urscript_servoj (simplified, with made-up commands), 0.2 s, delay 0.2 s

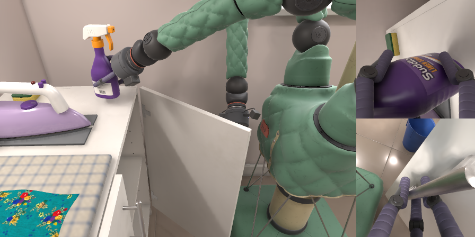R joints 2 9 72 101 100 32 -68, 299 58 663, 8 78 -62, 55 48 68, 19. L joints -16 15 63 51 112 -3 -8, 727 -54 890, 75 -38 -54, -66 -32 -68, 71. Torso joints 68. Camera 502 668 1223, -1 -83 -56, -100 2 -1
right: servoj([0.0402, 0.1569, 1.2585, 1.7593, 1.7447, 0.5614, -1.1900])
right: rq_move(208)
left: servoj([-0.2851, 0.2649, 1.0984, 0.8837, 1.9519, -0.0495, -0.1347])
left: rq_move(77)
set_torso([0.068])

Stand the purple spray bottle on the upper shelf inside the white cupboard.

right: servoj([0.0409, 0.1622, 1.2501, 1.7633, 1.7368, 0.5617, -1.1776])
right: rq_move(255)
left: servoj([-0.2846, 0.2610, 1.0952, 0.8893, 1.9510, -0.0495, -0.1354])
left: rq_move(100)
